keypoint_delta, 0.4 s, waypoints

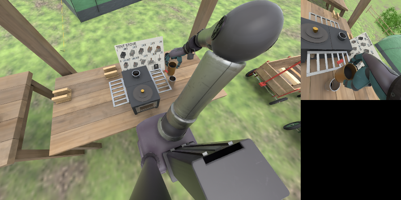R 151 514 515, 1 100 0, -92 1 40, 50, tips 16 14 124, 24 80 125, 6 79 125, -11 42 56, -22 42 51. Base. Camera 802, 0 90 44, 100 0 0

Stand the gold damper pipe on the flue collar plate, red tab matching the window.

R380471494489501537508500462t503530493i498484497m500486496r500500500l500500500
